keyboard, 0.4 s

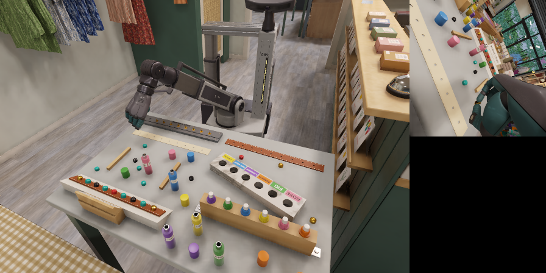R -286 529 744, -36 93 6, -12 1 -99, 0, tips 18 37 104, 20 57 104, 7 33 73, -8 29 67, -17 31 58. Base. Camera 581, -3 62 78, 100 5 0

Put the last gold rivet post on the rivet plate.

> d3 f6 w86 e13 j4
